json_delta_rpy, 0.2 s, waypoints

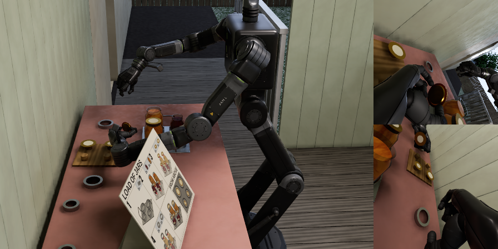R 522 -192 133, 34 3 -94, 44 88 18, 31, tips 16 15 107, 16 79 108, 6 43 74, -10 40 66, -22 39 60. L 494 122 122, -52 -86 4, -84 51 18, 27, tips 17 -18 107, 17 -76 107, 6 -45 64, -10 -41 57, -22 -42 52. Base. Camera 354 1930 1026, -5 -90 -44, -100 5 1

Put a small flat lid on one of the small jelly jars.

{"right": {"position": {"x": -3.1, "y": 35.2, "z": 0.4}, "rotation": {"roll": 4.4, "pitch": 3.2, "yaw": -3.9}, "thumb": {"thumb_x": 0.0, "thumb_y": -0.7, "thumb_z": 0.7}, "index": {"index_x": -0.1, "index_y": 0.2, "index_z": 0.0}, "middle": {"middle_x": 0.0, "middle_y": 0.0, "middle_z": 0.4}, "ring": {"ring_x": 0.0, "ring_y": 0.0, "ring_z": 0.1}, "little": {"little_x": 0.5, "little_y": 0.0, "little_z": 0.3}}, "left": {"position": {"x": 5.1, "y": -0.4, "z": 4.9}, "rotation": {"roll": -3.6, "pitch": 8.5, "yaw": 3.2}, "grip": 0.12, "thumb": {"thumb_x": -0.7, "thumb_y": -3.3, "thumb_z": -0.9}, "index": {"index_x": 0.6, "index_y": 4.6, "index_z": -1.2}, "middle": {"middle_x": 0.0, "middle_y": -0.1, "middle_z": 0.0}, "ring": {"ring_x": -0.2, "ring_y": -0.2, "ring_z": -0.1}, "little": {"little_x": 0.6, "little_y": 0.9, "little_z": 0.5}}, "base": {"forward": 0.0, "left": -0.1, "turn_left": 0.0}}
